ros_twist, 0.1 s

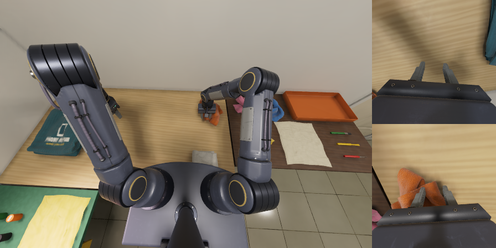R 533 -111 794, 0 -7 -100, 0 100 -7, 44. L 421 428 941, 0 0 -100, 33 94 0, 46. Base. Head 3 60. Camera 40 4 1545, 49 2 -87, 5 -100 0

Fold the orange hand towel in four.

right_twist: {linear: {x: -0.002, y: 0.004, z: -0.031}, angular: {x: 0.00, y: 0.00, z: 0.00}}
right_gripper: {position: 0.044}
left_twist: {linear: {x: 0.000, y: 0.000, z: 0.000}, angular: {x: 0.00, y: 0.00, z: 0.00}}
left_gripper: {position: 0.046}
cmd_vel: {linear: {x: 0.000, y: 0.000}, angular: {z: 0.00}}
head: {pan: 0.00, tilt: 0.00}
